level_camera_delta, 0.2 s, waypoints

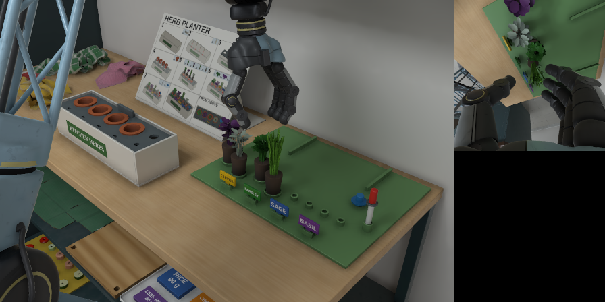R 74 455 910, 13 98 -14, 94 -7 35, 56, tips 0 -40 176, 30 39 178, 0 39 178, -30 38 178. Base. Camera 662, 0 51 86, 100 0 0

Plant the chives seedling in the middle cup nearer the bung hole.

R524509488498504501499i500500500m500500500r500500500 B500500500
